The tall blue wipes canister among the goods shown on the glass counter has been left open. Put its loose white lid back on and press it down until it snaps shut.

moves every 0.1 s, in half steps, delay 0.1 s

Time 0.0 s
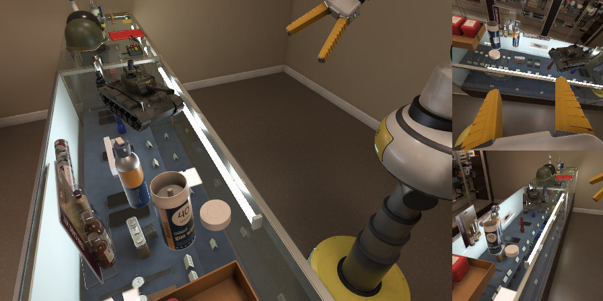C539 R561560440429568480447467578111e660453389

hold
R490506489500498498500
R478514471498494498500
R463522450496490497500
R451530434493486493500
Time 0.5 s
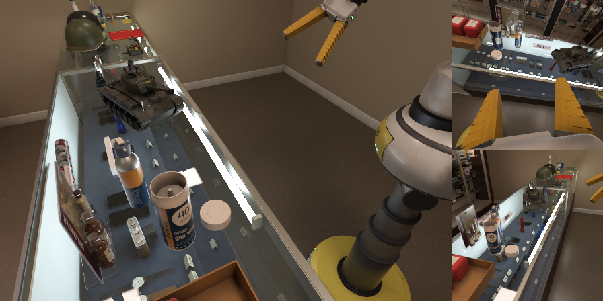C539 R557563436431568477444468577111e659453391

R443536423493484493500
R439538417493482493500
R437538418493482491500
R439538419491482491500
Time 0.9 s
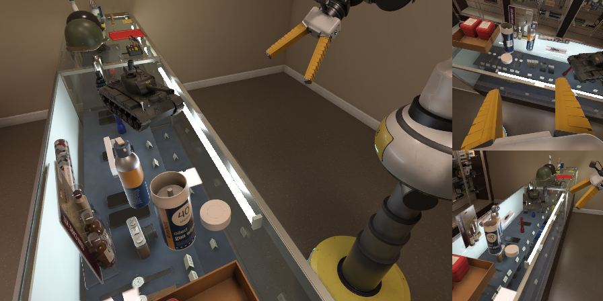C539 R545571419438571467434475571111e648453400

R441538419491484493500
R441538419491484493500
R438538415493482493500
R439536417493482493500
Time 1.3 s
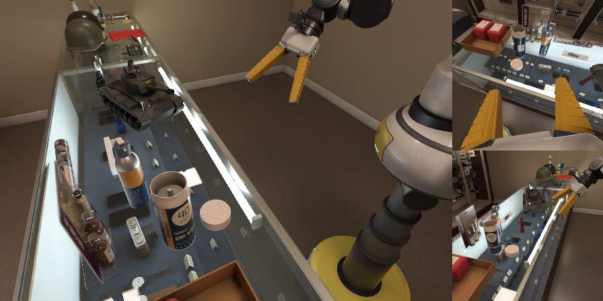C539 R531579402447572456425483564111e630456406

R439538417491482491500
R439538419491482491500
R439540421493484493500
R441546421493484493500
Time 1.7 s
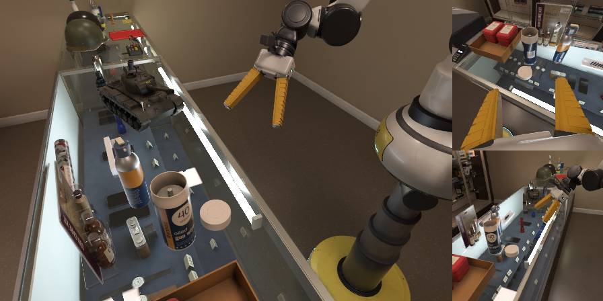C539 R518587384458572446416491554111e612463406

R446554427493484495500
R448562430493486495500
R455570435493490495500
R462580441496492497500
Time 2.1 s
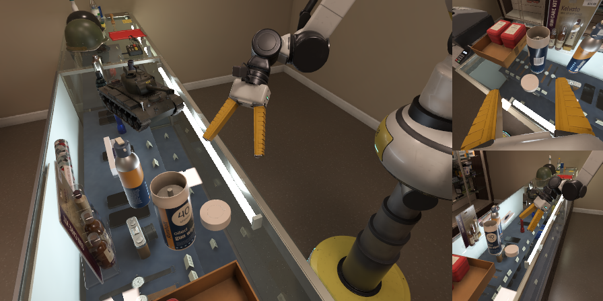C539 R506600368467571438411498545111e593475403

R470586454497494496500
R477590467498496498500
R487574478
R494554487
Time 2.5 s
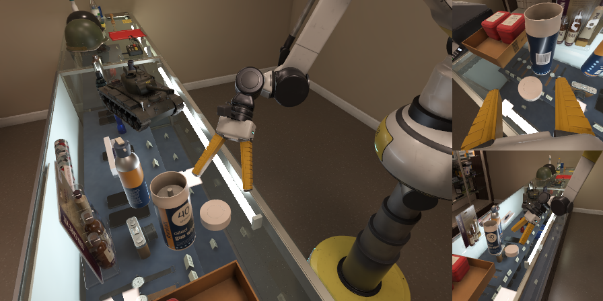C539 R500619358471570435409500541111e578491399

R499528494
hold
hold
hold
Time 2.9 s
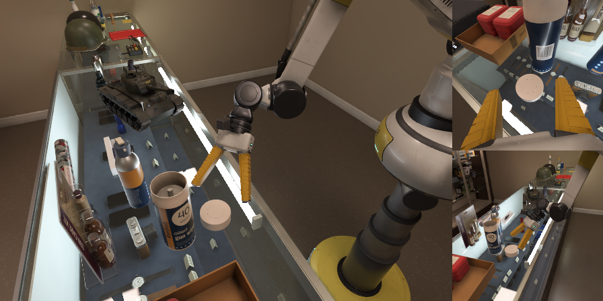C539 R499624357471570435409500541111e573498398

R500502498500500500495
R495518491
R489534481502500500487
R489542479
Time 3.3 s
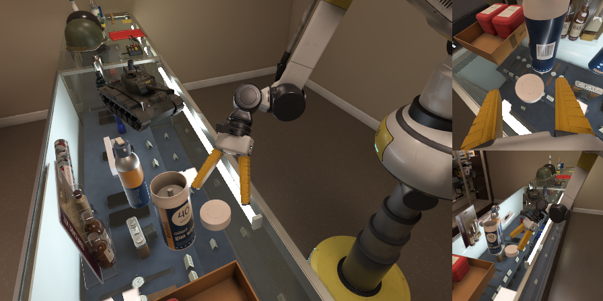C539 R498627356471570435409500541111e572499398

R491546481500500498482
R494540487
R495530491
R497516494
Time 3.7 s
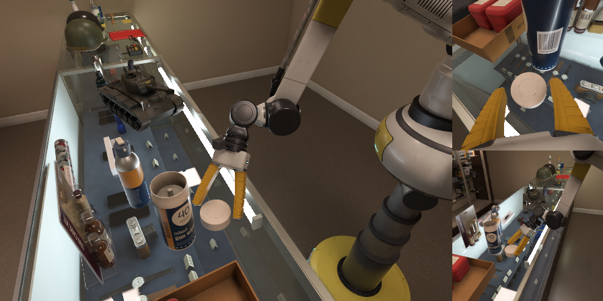C539 R497636352471571435409501541092e568507395

hold
hold
R500500500500500500481
hold
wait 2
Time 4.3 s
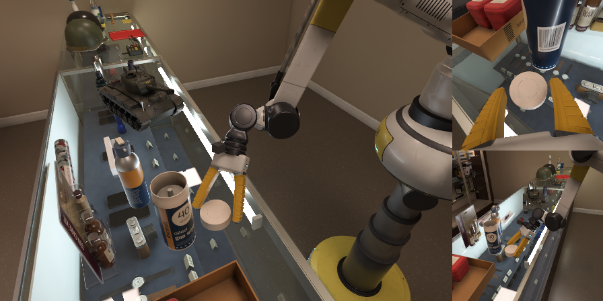C539 R496637351471571435409501541092e567509395

hold
hold
hold
R500500500500500500497
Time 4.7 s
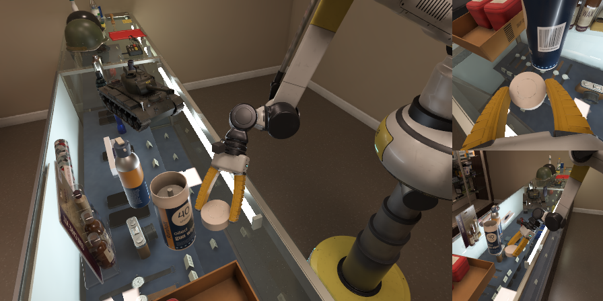C539 R496637351471571435409501541075e567509395

hold
hold
R500478500
R500452500
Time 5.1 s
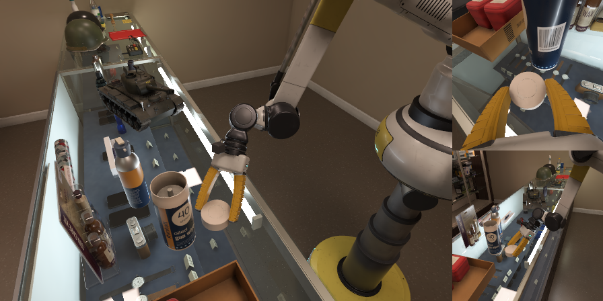C539 R496637351471571435409501541074e567509395

R502428500
R502410500500504502500
R500400500500508502500
R500400500500512500500
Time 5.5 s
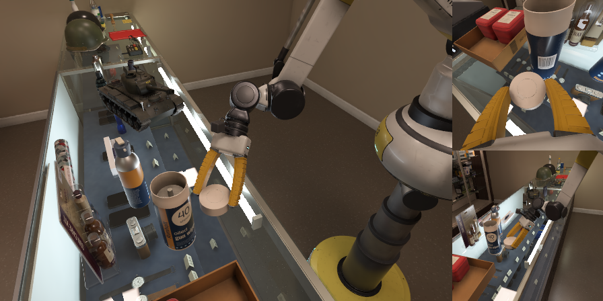C539 R496620352470571437410500543074e574496394

R498396500498518500500
R498398500498522502500
R498404498498526502500
R498414498498526502500
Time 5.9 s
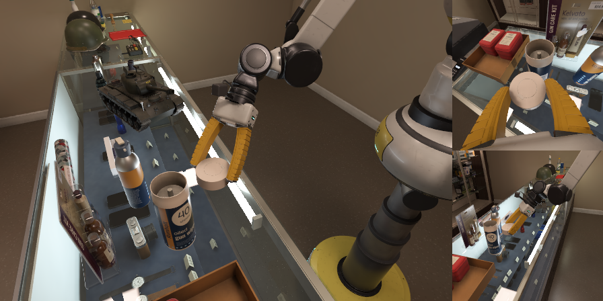C539 R496597352462571441416500555074e588479394

R498438498498522502500
R498460500498516500500
R498480500
R498494500500504502500
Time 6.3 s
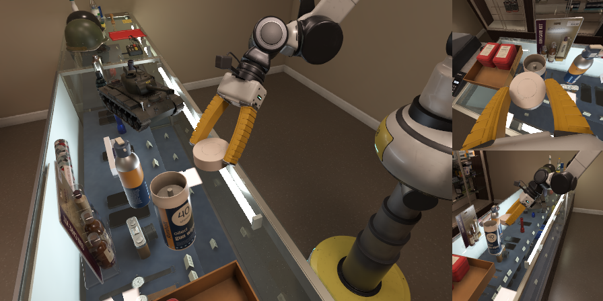C539 R496585352454571447425501566074e600469392

R500500500500502502500
hold
R498502498498500500500
R478506489493500505500
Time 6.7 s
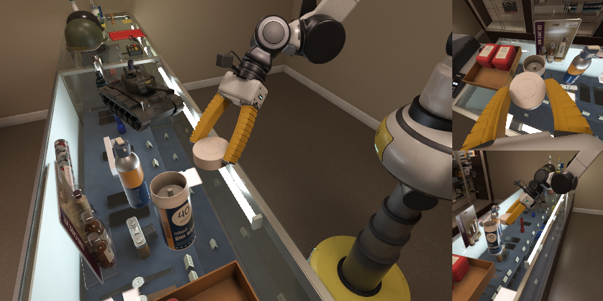C539 R496585352453571447426500567074e601468392

R457510478487500512500
R441514469486500518500
R436516462485500520500
R442514461488500514500
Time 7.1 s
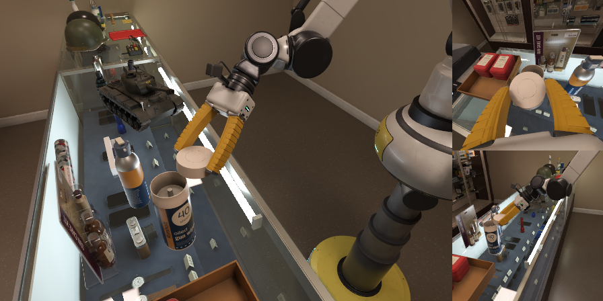C539 R486588346446561442426499567074e594474391

R451512466491500507500
R464508473
R477506481500500502500
R486502486
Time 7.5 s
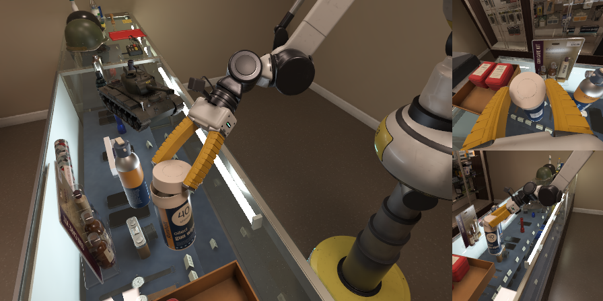C539 R476590339444555438426498567074e586482389

R491502491502500498500
R493504495505500493500
R496506497511500488506
R498508498512500486500
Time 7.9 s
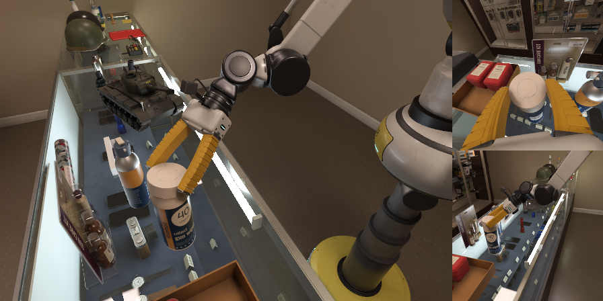C539 R474591338445559440425499567076e585483387

R500508500512500486500
R502510502511500488500
R502514502509500491500
R500518500505500493500
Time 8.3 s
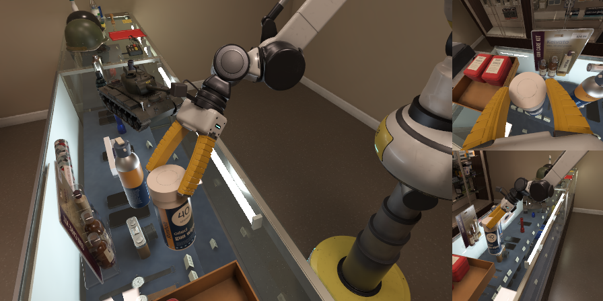C539 R474593338452568445425500566076e586482386

R500518500
R500512500502500498500
hold
hold
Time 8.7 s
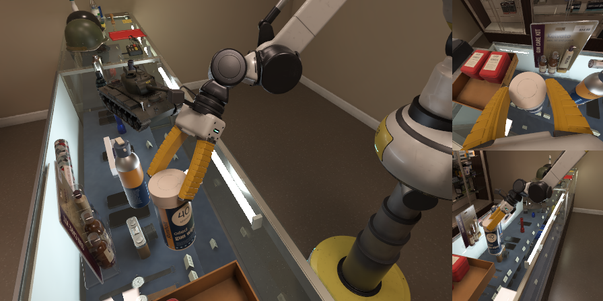C539 R474596338453571447425501566076e584484385

R500502500500500500517
hold
hold
hold
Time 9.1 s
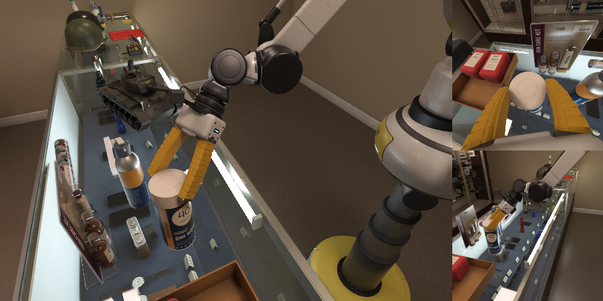C539 R474596338453570447425501566076e584484385

hold
hold
R500496500
R500484498498500502500
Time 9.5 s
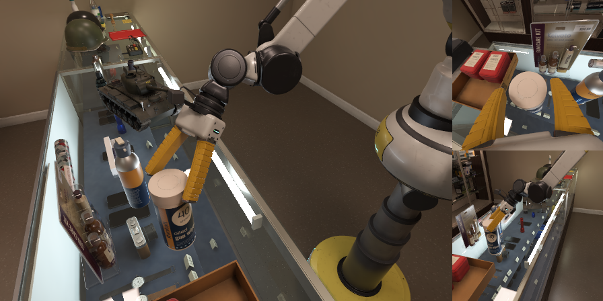C539 R474596338453571447425501566094e584484385

R497472496499500504460
R497468494497500504460
R497470494496500503460
R498482498498500502460
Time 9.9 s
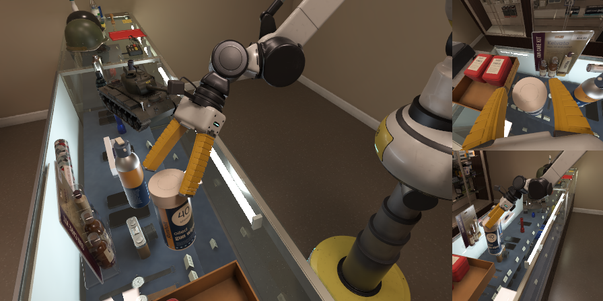C539 R474590337452569446425500566080e587481386

R498494500498500502467
hold
R500500500500500500472
hold
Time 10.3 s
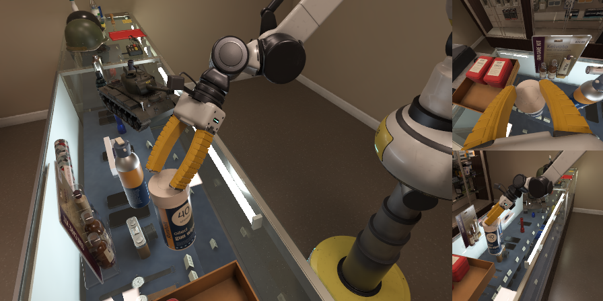C539 R474588337451568445425500566045e587480386

hold
hold
R500502500
R500508500
R500514498
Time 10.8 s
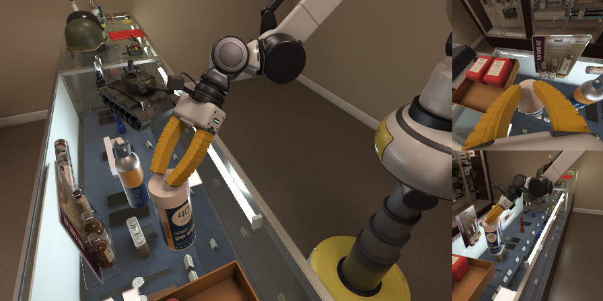C539 R474589337451568445425500566027e587480386

R497518496
R497518496
R496524497500500500497
R493530495500500498508
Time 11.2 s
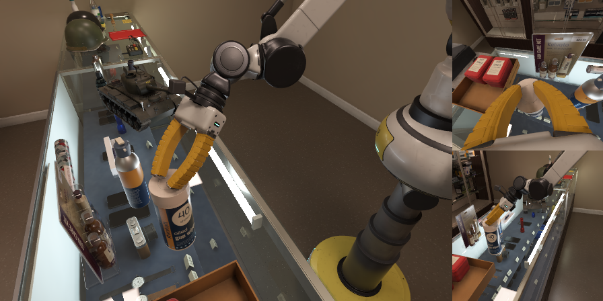C539 R474590337451567445425500567027e586482385

R493532493502500498500
R493534493
R493534493
hold
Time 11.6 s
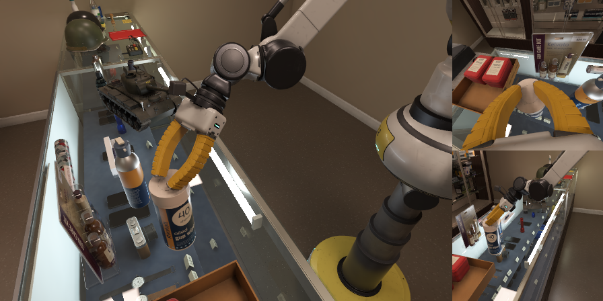C539 R474591337450567445426499567027e585482385

hold
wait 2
R496512499
R500488502502500498540
R500470502500500498540
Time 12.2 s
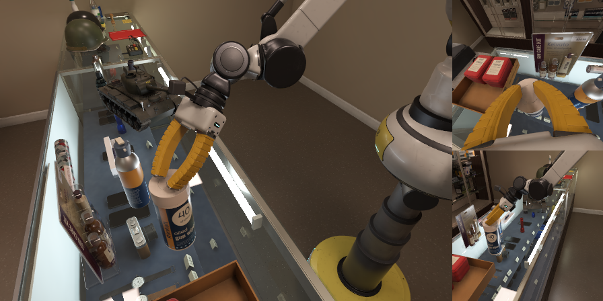C539 R474590337451568445426500567026e586482385

R509454507500500500540
R524448525500500500540
R536448542500500500540
R543458551498500500540
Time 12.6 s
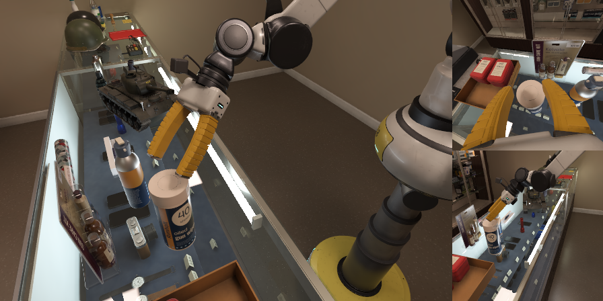C539 R477581340451568446426500567066e592476387

R545466550498500502540
R536476540500500502540
R521486523500500500525
R510494513
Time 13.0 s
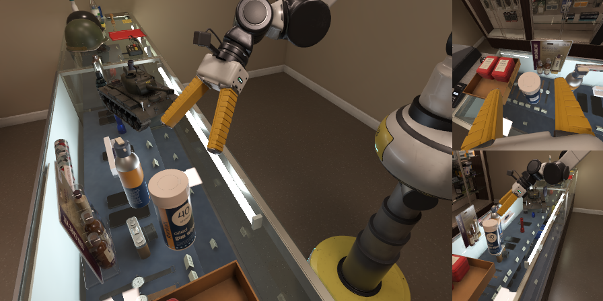C539 R486574350450568445426499567111e602468392

R503500504
hold
hold
hold
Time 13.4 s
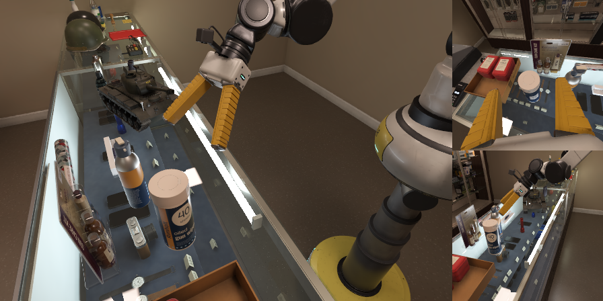C539 R486573351451568445426500567111e603467393

hold
R500500500
hold
hold
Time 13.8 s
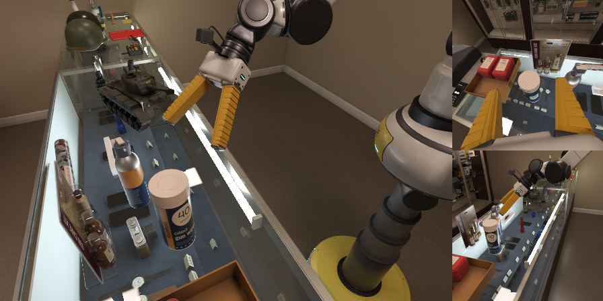C539 R486573351451568445426500567111e603467393

hold
hold
hold
hold
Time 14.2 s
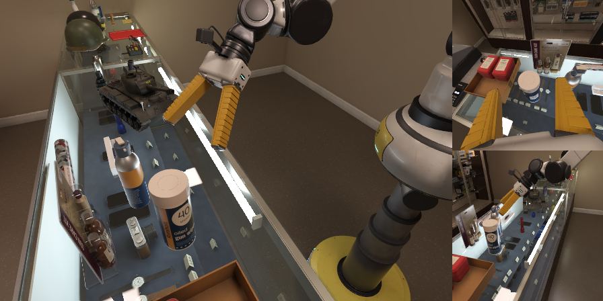C539 R486573351451568445426500567111e603467393

done
